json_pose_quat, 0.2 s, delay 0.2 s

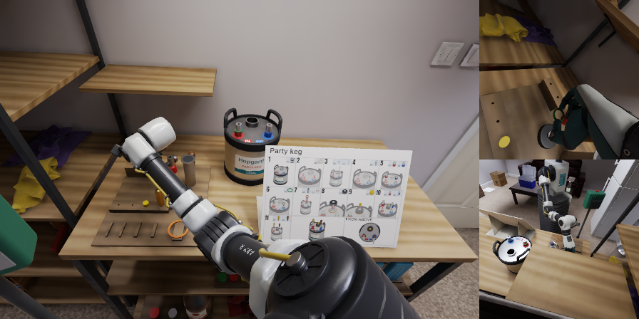R 621 -409 114, 4 -1 -100, 94 -34 4, 12, tips 17 28 106, 17 66 108, 6 44 69, -10 40 61, -21 40 56. Base. Head -56 38. Camera 67 -76 651, 41 -65 -64, -83 -56 4
{"arm": {"position": [0.621, -0.409, 0.114], "rotation": [0.015, 0.819, 0.574, 0.012], "gripper": 0.012, "thumb": [0.017, 0.028, 0.106], "index": [0.017, 0.066, 0.108], "middle": [0.006, 0.044, 0.069], "ring": [-0.010, 0.040, 0.061], "little": [-0.021, 0.040, 0.056]}, "base": [0.000, 0.000, 0.000], "head": [-0.979, 0.663]}

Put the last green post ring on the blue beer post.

{"arm": {"position": [0.621, -0.410, 0.151], "rotation": [0.014, 0.819, 0.574, 0.011], "gripper": 0.009, "thumb": [0.017, 0.028, 0.105], "index": [0.017, 0.062, 0.107], "middle": [0.006, 0.044, 0.070], "ring": [-0.010, 0.040, 0.062]}}
